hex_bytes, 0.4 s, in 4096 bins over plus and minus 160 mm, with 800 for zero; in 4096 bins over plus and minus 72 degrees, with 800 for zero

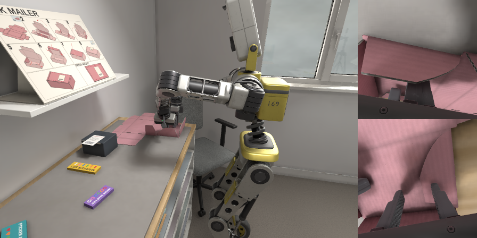R -14 509 1201, -2 100 -10, 20 10 97, 46. L -62 514 1119, 8 91 41, -98 -1 21, 0. Base. Camera 543, 0 37 93, 100 -1 0

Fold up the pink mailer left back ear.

B8BAAB543800800800973800800800800800800FF4800800800
